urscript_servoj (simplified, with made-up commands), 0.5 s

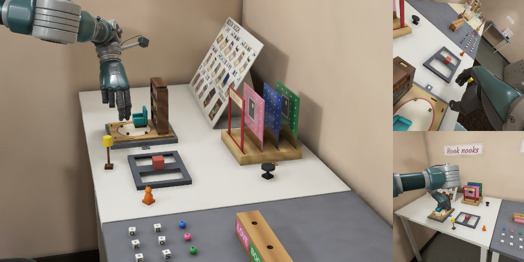R joints 86 25 -107 99 67 -106 156, 507 -102 918, 1 1 -100, 18 -98 0, 48, tips 15 15 124, 23 78 125, 6 78 125, -10 41 66, -21 39 60. Torso joints 743. Base. Camera 533 -1495 1462, 12 91 -40, 99 -13 1
servoj([1.4941, 0.4383, -1.8638, 1.7328, 1.1732, -1.8478, 2.7273])
rq_move(128)
set_thumb([0.015, 0.015, 0.124])
set_index([0.023, 0.078, 0.125])
set_middle([0.006, 0.078, 0.125])
set_ring([-0.010, 0.041, 0.066])
set_little([-0.021, 0.039, 0.060])
set_torso([0.743])
set_base([0.000, 0.000, 0.0000])

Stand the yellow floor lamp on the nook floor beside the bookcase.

servoj([1.5385, 0.7358, -1.9160, 1.9658, 1.0929, -1.8178, 2.6461])
rq_move(139)
set_thumb([0.015, 0.018, 0.124])
set_index([0.023, 0.076, 0.125])
set_middle([0.006, 0.076, 0.125])
set_ring([-0.010, 0.040, 0.066])
set_torso([0.742])
set_base([0.000, 0.000, 0.0001])
